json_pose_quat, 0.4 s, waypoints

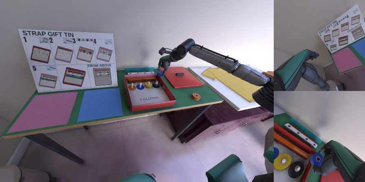R 618 -413 82, 0 0 -100, 99 -14 0, 28, tips 15 16 124, 15 74 125, 7 44 63, -10 41 57, -22 41 51. L 461 330 349, 0 0 -100, -100 0 0, 96, tips 15 12 123, 21 -106 124, 4 -106 125, -13 -107 122, -28 -104 102. Base. Head -22 30. Camera 190 -34 396, 65 -33 -69, -37 -93 9
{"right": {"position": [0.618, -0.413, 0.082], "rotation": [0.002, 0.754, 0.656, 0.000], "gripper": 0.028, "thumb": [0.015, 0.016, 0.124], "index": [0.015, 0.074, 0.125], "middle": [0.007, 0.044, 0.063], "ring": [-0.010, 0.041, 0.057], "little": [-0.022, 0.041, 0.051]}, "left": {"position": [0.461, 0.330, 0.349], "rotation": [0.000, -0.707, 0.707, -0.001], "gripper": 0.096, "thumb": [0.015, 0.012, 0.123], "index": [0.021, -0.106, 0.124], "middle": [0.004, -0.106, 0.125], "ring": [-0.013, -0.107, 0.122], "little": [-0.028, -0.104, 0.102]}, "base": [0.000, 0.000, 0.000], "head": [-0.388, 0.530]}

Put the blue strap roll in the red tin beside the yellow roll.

{"right": {"position": [0.603, -0.321, 0.084], "rotation": [0.001, 0.754, 0.657, 0.000], "gripper": 0.013, "thumb": [0.016, 0.028, 0.122], "index": [0.016, 0.062, 0.123], "middle": [0.007, 0.045, 0.062], "little": [-0.021, 0.042, 0.051]}, "left": {"position": [0.462, 0.330, 0.349]}}
